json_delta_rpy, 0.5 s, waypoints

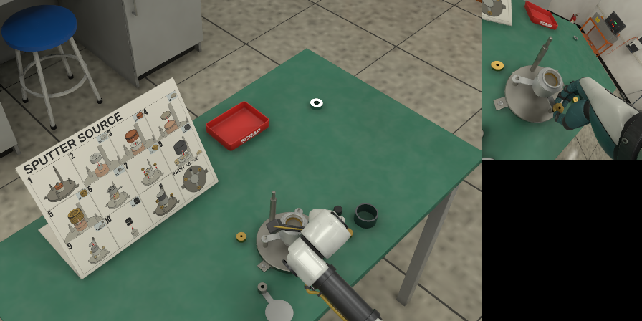R 470 -437 67, -1 0 -100, 61 -79 0, 16, tips 16 31 124, 25 62 126, 6 62 125, -10 41 58, -22 41 52. Base. Camera 38 185 1166, 49 -46 -74, -68 -73 -1

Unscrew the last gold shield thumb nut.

{"arm": {"position": {"x": 0.7, "y": 0.1, "z": 1.6}, "rotation": {"roll": 0.3, "pitch": -0.2, "yaw": 0.8}, "grip": 0.01, "thumb": {"thumb_x": -0.1, "thumb_y": 14.2, "thumb_z": -4.9}, "index": {"index_x": -1.6, "index_y": -8.3, "index_z": -2.4}, "middle": {"middle_x": 0.0, "middle_y": -7.0, "middle_z": -3.0}, "ring": {"ring_x": 0.0, "ring_y": 1.2, "ring_z": -1.4}, "little": {"little_x": -0.1, "little_y": 1.2, "little_z": -1.4}}}
